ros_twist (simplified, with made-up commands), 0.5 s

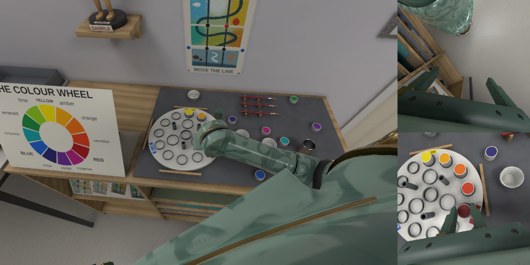R 376 -235 879, 41 -22 -89, -50 -87 -1, 30. L 223 275 705, 10 -2 -99, -16 99 -4, 110. Base. Head -30 55. Camera 108 -36 1427, 50 -29 -82, -50 -87 0

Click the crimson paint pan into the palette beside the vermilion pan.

right_twist: {linear: {x: 0.001, y: 0.001, z: -0.035}, angular: {x: 0.00, y: 0.00, z: 0.00}}
right_gripper: {position: 0.001}
left_twist: {linear: {x: 0.000, y: 0.000, z: 0.000}, angular: {x: 0.00, y: 0.00, z: 0.00}}
left_gripper: {position: 0.110}
cmd_vel: {linear: {x: 0.000, y: 0.000}, angular: {z: 0.000}}
head: {pan: 0.00, tilt: 0.00}
